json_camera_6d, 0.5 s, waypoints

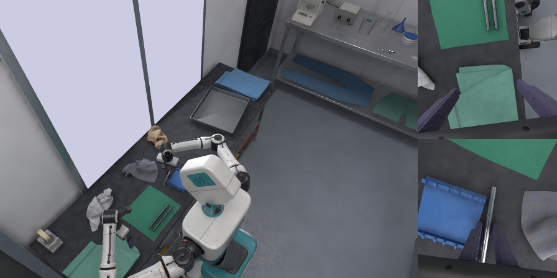R -257 220 1886, -5 63 77, -95 -27 16, 24. L -438 495 1459, -6 62 78, 84 45 -30, 128. Base. Camera 1639, 6 -62 -78
{"right": {"position": [-0.257, 0.220, 1.886], "rotation": [-0.312, 0.727, -0.612, -0.949, -0.272, 0.160], "gripper": 0.024}, "left": {"position": [-0.438, 0.495, 1.459], "rotation": [0.540, -0.641, 0.546, 0.840, 0.453, -0.299], "gripper": 0.128}, "base": [0.000, 0.000, 0.000]}

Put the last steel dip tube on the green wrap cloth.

{"right": {"position": [-0.257, 0.222, 1.888], "rotation": [-0.311, 0.727, -0.612, -0.949, -0.273, 0.158], "gripper": 0.009}, "left": {"position": [-0.438, 0.495, 1.459], "rotation": [0.540, -0.640, 0.546, 0.840, 0.453, -0.299], "gripper": 0.128}, "base": [0.000, 0.000, 0.000]}
